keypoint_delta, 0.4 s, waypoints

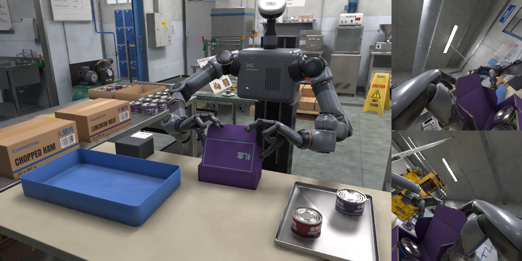R 52 367 1000, 54 45 -71, 35 -89 -30, 91, tips 17 -7 123, 28 100 125, 6 100 125, -13 40 66. L 193 367 939, -89 45 -10, 46 89 -3, 89, tips 15 5 123, 28 -100 125, 6 -100 125, -13 -40 67. Base. Camera 1371, -1 32 95, 100 2 0

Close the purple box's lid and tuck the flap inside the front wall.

R501500499502497499501505503t502501500i500499500m500500500r500500499 L497502501502503501497495504t504502500i500501500m500500500r500500500 B500500500
